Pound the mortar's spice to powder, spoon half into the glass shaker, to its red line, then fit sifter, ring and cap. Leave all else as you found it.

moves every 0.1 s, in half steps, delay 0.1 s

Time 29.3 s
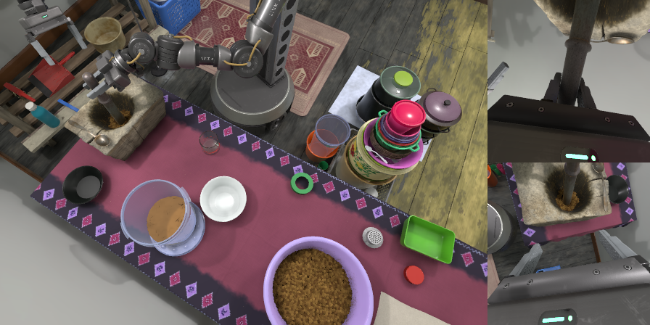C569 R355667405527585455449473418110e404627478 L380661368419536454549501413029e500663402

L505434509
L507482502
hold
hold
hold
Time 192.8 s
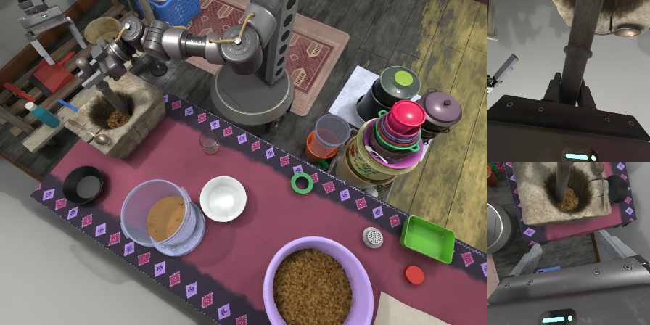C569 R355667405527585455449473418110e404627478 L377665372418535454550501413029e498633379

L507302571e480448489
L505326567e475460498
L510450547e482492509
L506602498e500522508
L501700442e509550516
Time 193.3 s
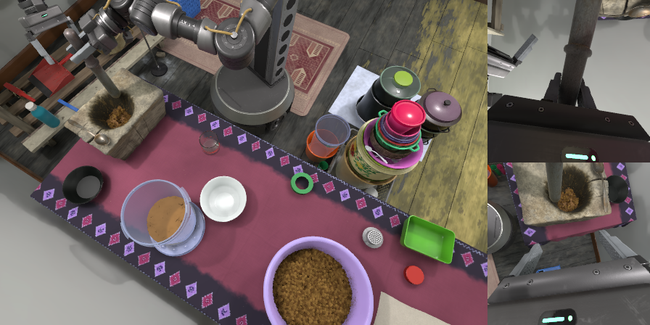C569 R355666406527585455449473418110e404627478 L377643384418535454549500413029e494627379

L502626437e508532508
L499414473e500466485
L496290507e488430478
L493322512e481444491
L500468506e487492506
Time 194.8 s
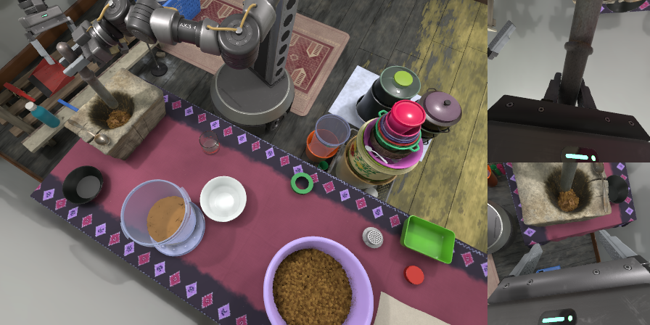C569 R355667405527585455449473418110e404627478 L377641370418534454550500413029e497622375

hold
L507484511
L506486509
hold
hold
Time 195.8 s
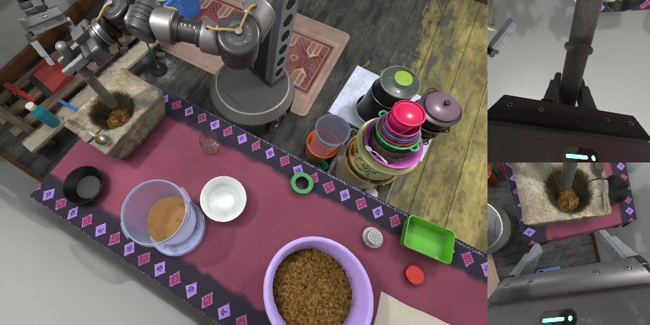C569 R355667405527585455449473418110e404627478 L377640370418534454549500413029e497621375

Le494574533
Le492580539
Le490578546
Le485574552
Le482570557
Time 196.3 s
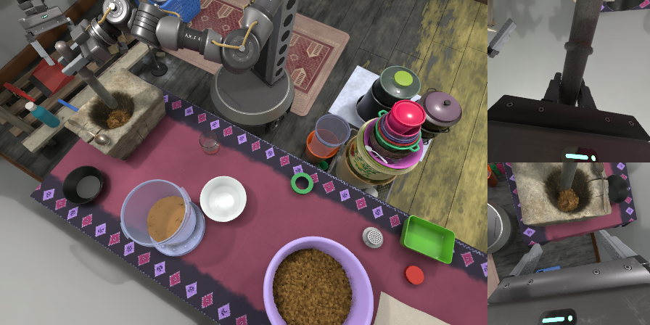C569 R355667405527585455449473418110e404627478 L377640370419535454549499413029e497637382

Le477564562
Le474558565
Le471552570
Le468546575
Le469534568
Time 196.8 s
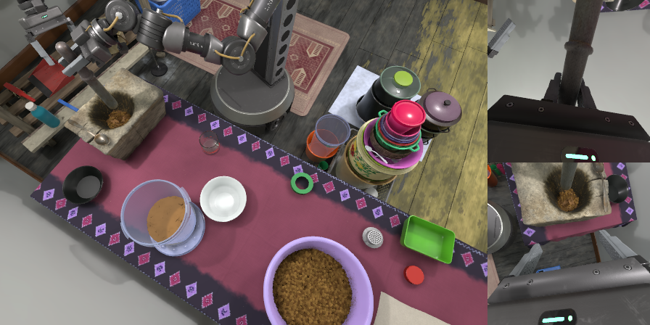C569 R355667405527585455449473418110e404627478 L377640370419535453549499413029e494653396

hold
hold
L504488507
L504490507500500500500
hold
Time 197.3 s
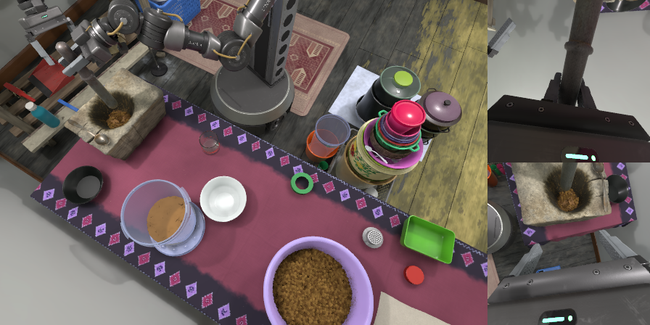C569 R355667405527585455449473418110e404627478 L377640370418535454550500413029e491658405

L519492507
L570496514
L606524517
L556612510
L477704498
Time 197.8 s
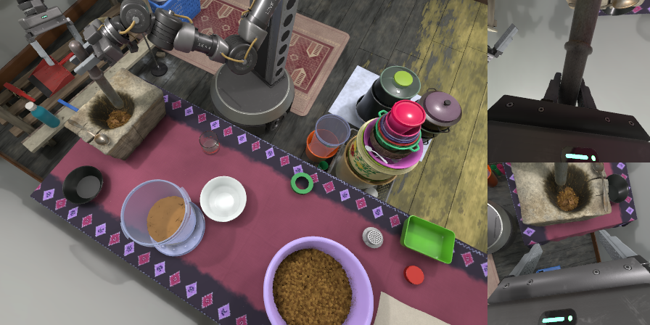C569 R355667405527585455449473418110e404627478 L387642371418535454550500413029e498664405

L444628499
L466402505
L498290515
L513340519
L505532517
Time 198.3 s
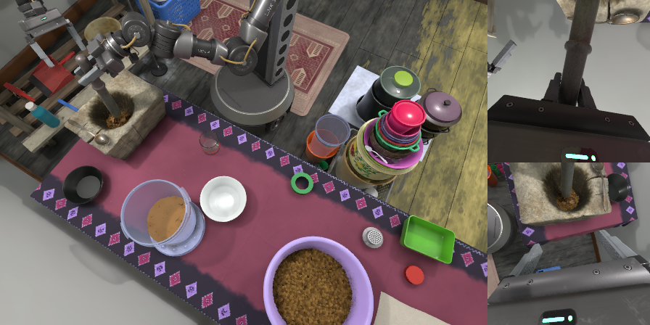C569 R354668405527585455449473418110e404627478 L380645371418535454550500413029e495663406

L474694503
L476688480
L511474449
L545308436
L557318435
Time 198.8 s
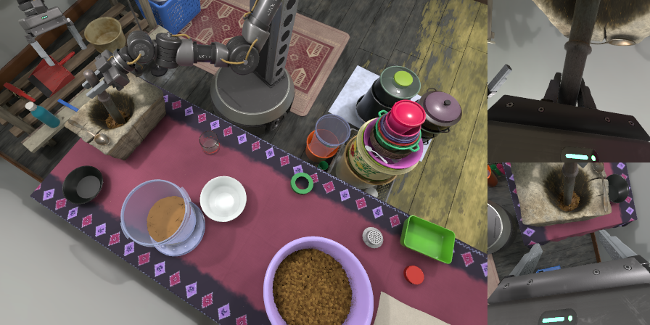C569 R354668405527585455449473418110e404627478 L378663368419536454549500413029e498666408

L534490472
L485674523
L461676554
L479478545
L507312519e445442471
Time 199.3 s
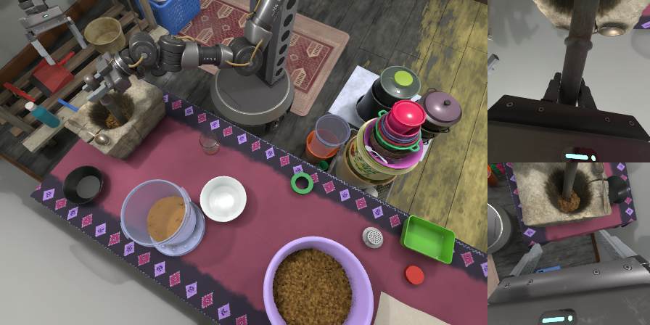C569 R355667405527585455449473418110e404627478 L381665365418535454549502413031e500668408

L521322509
L515496517
L488680526
L471692514
L462486475
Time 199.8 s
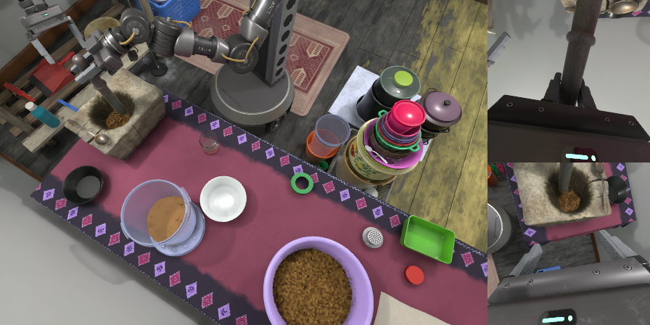C569 R356666406527585455449473418110e404627478 L381653369418534454549501413029e497665407

L465318439499500498500
L467328430
L486488471
L514672529
L533674560
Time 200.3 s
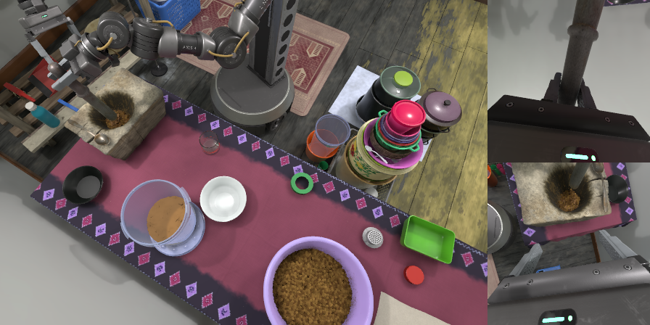C569 R355666405527585455449473418110e404627478 L372642358418534454549500413029e487654403

L533478545e514516505
L523322510e467448470
L512334497
L515494508
L518684528
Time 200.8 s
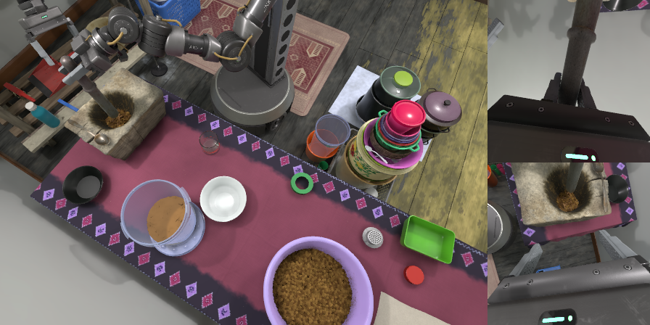C569 R355667405527585455449473418110e404627478 L376640365419535453550500413029e490658404

L502686532
L463488524
L428328511
L416334510
L460488513
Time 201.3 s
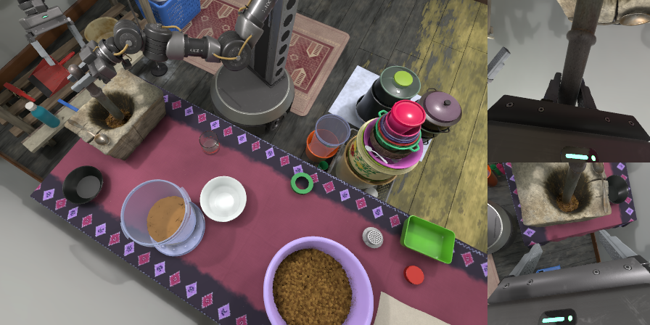C569 R355667405527585455449473418110e404627478 L370649368418534453550500413029e488658408

L533666508e550562518
L574668499e581582509
L561478494e532516481
L518316497e465446470
L498330499
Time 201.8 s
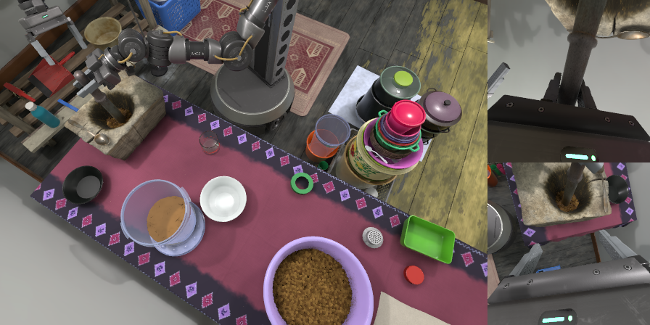C569 R356666405527585455449473418110e404627478 L373660368419535453549499413029e492663409

L507494504
L530680502
L537686513
L510488547
L478326578
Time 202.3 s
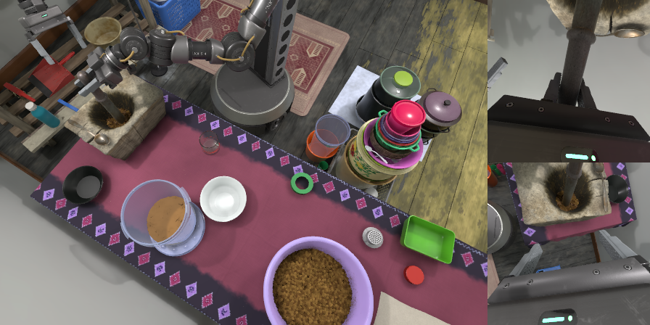C569 R355667405527585455449473418110e404627478 L376664368418533454550501413029e496666409

L459332588e419434499
L481484553e477486506
L520666482e551550511
L540672440e565554503
L529484453e510496485
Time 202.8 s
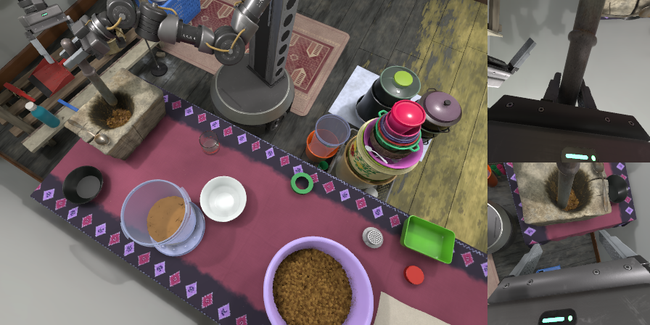C569 R355666406527585455449472418110e404627478 L371652380419534453550498413030e490661410

L500316494505502503492e448440475
L489326513
L502490506502500499500
L515678477502498499492
L532700473
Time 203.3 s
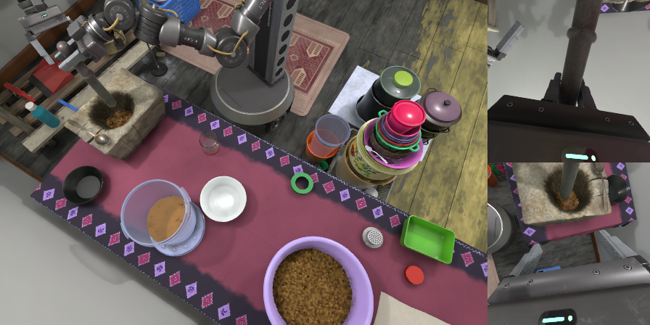C569 R355666406527585455449472418110e404627478 L373642374418534454549500413029e489658407

L546532508
L548342555e491480482
L544316573e478472481
L542396565e494486487
L518560522e528522505
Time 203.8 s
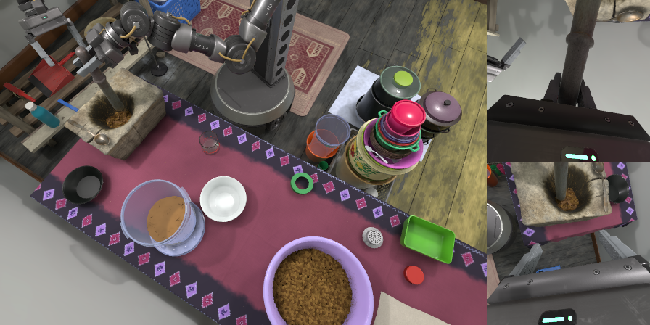C569 R355667405527585455449473418110e404627478 L381643377419535453550500413029e495663407

L484682463499500502500e538538519
L468662444e515524519
L478450471e464470491
L491308506e432436479
L496326518e440444485
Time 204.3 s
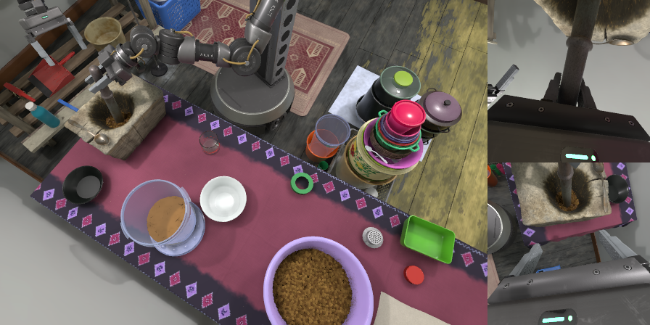C569 R355667405527585455449473418110e404627478 L379662373419535453550499413029e499666407

L499490511
L488668485
L487690466
L499498473
L507320496
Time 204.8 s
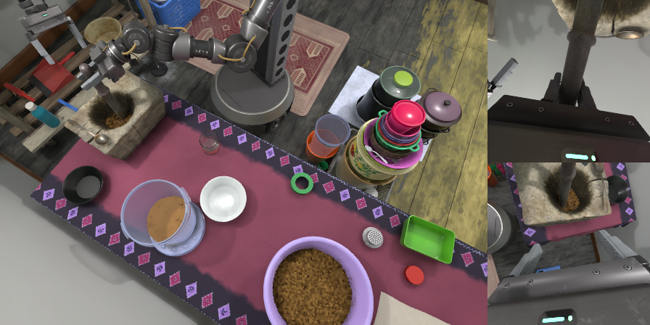C569 R355667405527585455449473418110e404627478 L376664371418533453550499413030e497665408

L507316504e452444476
L508412508
L507482504
hold
hold
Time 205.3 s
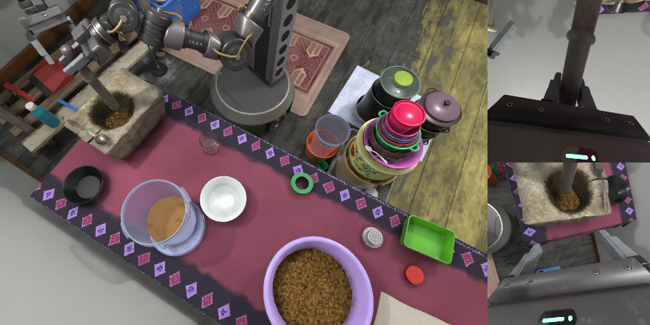C569 R355666406527585455449473418110e404627478 L377640371419535453550500413029e491658404

L562492500
L605514497
L569608494
L482704501
L444628509
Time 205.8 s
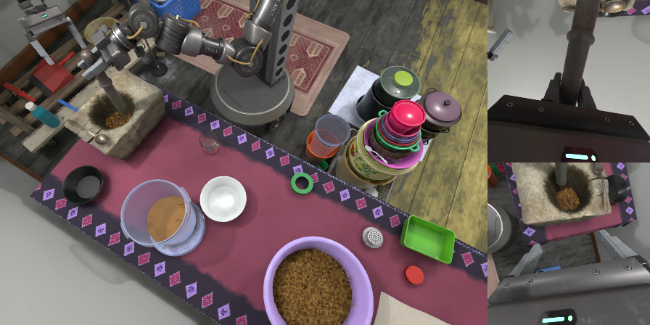C569 R355666406527585455449473418110e404627478 L389646369418534453550500413029e502666404

L466410513
L497310513
L512348515
L506534515
L475700509
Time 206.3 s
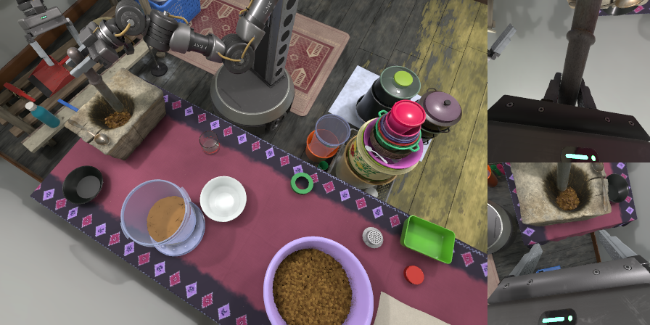C569 R355667405527585455449473418110e404627478 L381640371419535453550500413029e494661405

L475676484
L503452448e485466469
L530320428e466432443
L539334423
L523508471
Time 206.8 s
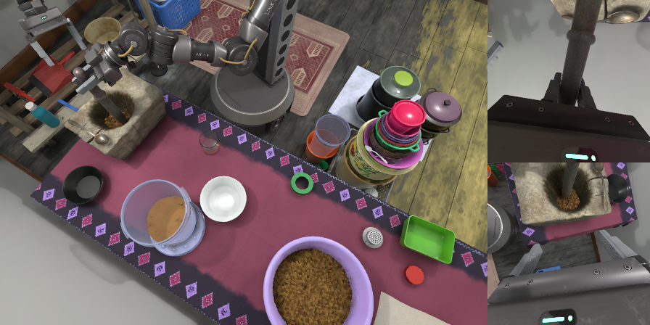C569 R354667405527585455449473418110e404627478 L379648363419534453550500413029e496661402

L488682532
L474660565
L490448548
L512316515
L518340504
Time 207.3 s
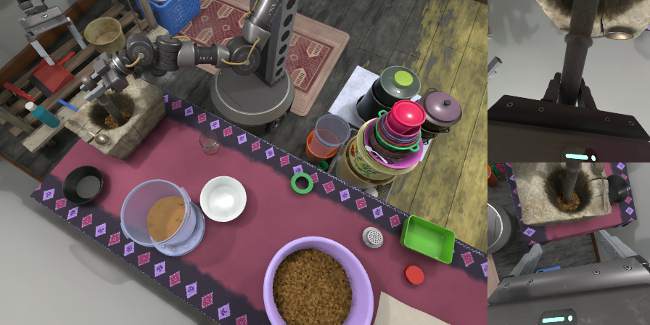C569 R354667405527585455449473418110e404627478 L378660366419535454550501413029e498665406

L513516517
L492694531
L474670517
L457458478
L450322445
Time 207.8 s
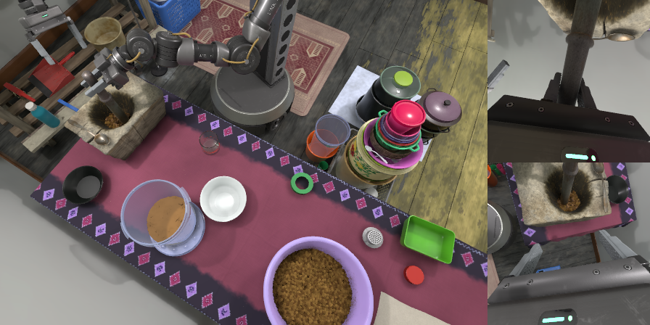C569 R355667405527585455449473418110e404627478 L378664369418533454549501413029e498667408

L449334441
L483510484e478472494
L525680533e548568531
L547660554e561582533
L538452535e512510499
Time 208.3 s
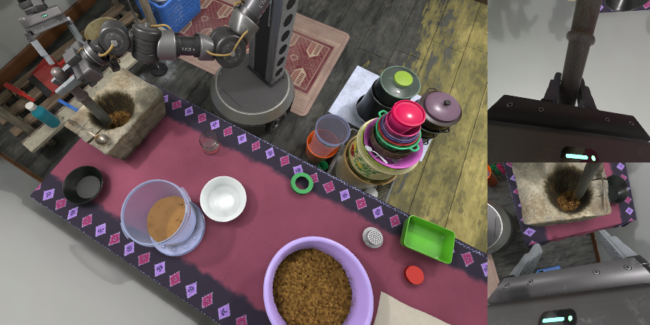C569 R355666406527585455449473418110e404627478 L370654361418534453550500413029e489657405

L521314503
L507338494
L515518510
L521696525
L507670533
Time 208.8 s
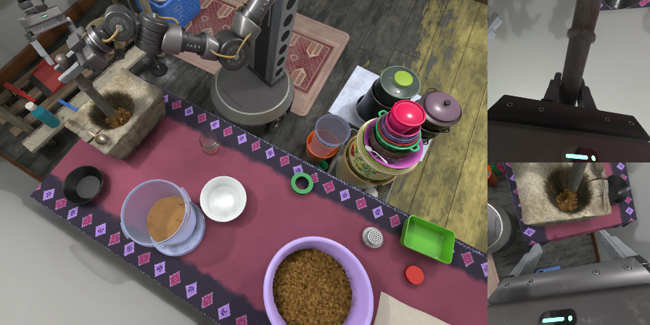C569 R355666406527585455449473418110e404627478 L375643365418534453550500413029e490658404

L465456532
L429324529
L418336528
L468508521e469476508
L539678500e558566516
